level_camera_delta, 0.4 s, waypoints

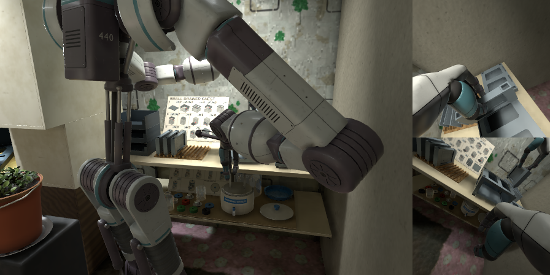R 80 434 1041, 1 100 0, 33 0 94, 38, tips 21 29 153, 30 87 154, 6 88 155. L 251 239 1391, -1 100 -2, -99 0 14, 15, tips 22 -40 153, 30 -75 154, 6 -76 154. Base. Camera 1253, -1 27 96, 100 3 0

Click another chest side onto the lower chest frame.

R500500500500500500499t500500500i500501500m500501500 L543516489501499499485t502479493i499514495m501509496 B500500500
